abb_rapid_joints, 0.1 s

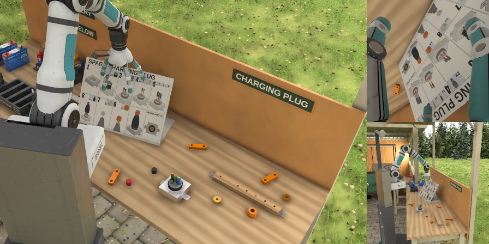R joints 7 21 111 0 48 27, 545 -60 271, 0 0 -100, 83 -56 0, 158, tips 0 -90 147, 85 -27 147, 53 73 147, -53 72 147, -86 -28 147. Torso joints 831. Base. Camera -775 -463 1207, 76 8 -65, 14 -99 5
MoveAbsJ [7.1,20.7,111.3,0.0,48.1,26.8], vmax, fine, tool0;
g_MoveTo 158.1;
Set_thumb [0.0,-90.1,146.8];
Set_index [85.4,-27.4,146.8];
Set_middle [52.9,73.3,146.7];
Set_ring [-52.7,72.4,146.9];
Set_little [-86.3,-28.1,146.7];
Set_torso [831.4];
Set_base [0.0,0.0,0.0];

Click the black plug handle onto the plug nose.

MoveAbsJ [7.1,20.7,111.2,0.0,48.2,26.7], vmax, fine, tool0;
Set_thumb [0.0,-89.8,147.0];
Set_index [85.5,-27.4,146.7];
Set_middle [53.8,74.4,146.1];
Set_ring [-52.7,72.2,146.9];
Set_little [-86.3,-28.2,146.9];
Set_base [3.5,2.4,0.1];
